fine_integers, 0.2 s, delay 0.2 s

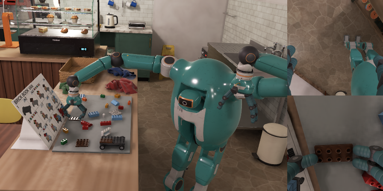R 477 -581 24, 0 0 -100, -65 76 0, 53, tips 0 -35 133, 12 35 134, -12 35 134. L 286 319 340, 0 0 -100, 0 -100 0, 126, tips 0 75 145, 12 -74 147, -12 -74 147. Base. Camera 1262 703 807, -68 -62 -39, -69 72 5
47703,-58076,2375,-10929,29433,-42,5308,0,-3546,13254,1151,3483,13389,-1152,3461,13418,28573,31915,34005,31386,18,-8,12610,0,7514,14545,1151,-7404,14655,-1152,-7404,14655,0,0,0

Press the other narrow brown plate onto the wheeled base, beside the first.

47655,-58056,1466,-10896,29446,-89,5289,0,-3525,13253,1152,3512,13325,-1152,3523,13406,28592,31933,34011,31386,22,-8,12610,0,7514,14544,1151,-7404,14655,-1152,-7405,14655,-1,0,0
